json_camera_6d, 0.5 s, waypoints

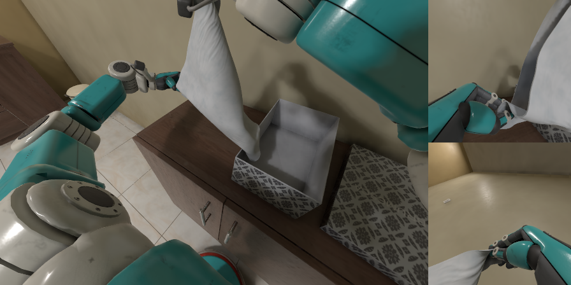R -2 -233 207, -25 -30 92, -15 -93 -34, 0, tips 9 29 83, 14 33 83, 3 30 84, -8 28 80, -17 30 72. L -67 -142 390, 80 60 2, -54 74 -40, 0, tips 11 -22 82, 15 -31 82, 3 -29 83, -8 -28 81, -18 -30 72. Head 36 49. Camera 378, 0 -66 -75
{"right": {"position": [-0.002, -0.233, 0.207], "rotation": [-0.957, 0.220, -0.189, -0.145, -0.927, -0.344], "gripper": 0.000, "thumb": [0.009, 0.029, 0.083], "index": [0.014, 0.033, 0.083], "middle": [0.003, 0.030, 0.084], "ring": [-0.008, 0.028, 0.080], "little": [-0.017, 0.030, 0.072]}, "left": {"position": [-0.067, -0.142, 0.390], "rotation": [0.260, -0.311, -0.914, -0.540, 0.738, -0.405], "gripper": 0.000, "thumb": [0.011, -0.022, 0.082], "index": [0.015, -0.031, 0.082], "middle": [0.003, -0.029, 0.083], "ring": [-0.008, -0.028, 0.081], "little": [-0.018, -0.030, 0.072]}, "head": [0.621, 0.849]}

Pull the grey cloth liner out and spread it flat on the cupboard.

{"right": {"position": [0.003, -0.243, 0.196], "rotation": [-0.973, 0.177, -0.151, -0.117, -0.932, -0.343], "gripper": 0.000, "thumb": [0.012, 0.050, 0.073], "index": [0.012, 0.021, 0.077], "middle": [0.003, 0.023, 0.080], "ring": [-0.008, 0.029, 0.080], "little": [-0.017, 0.031, 0.072]}, "left": {"position": [-0.108, -0.204, 0.354], "rotation": [0.400, 0.004, -0.916, -0.476, 0.855, -0.204], "gripper": 0.000, "thumb": [0.012, -0.040, 0.075], "index": [0.012, -0.021, 0.077], "middle": [0.004, -0.024, 0.080], "ring": [-0.008, -0.029, 0.080], "little": [-0.018, -0.030, 0.072]}, "head": [0.620, 0.849]}
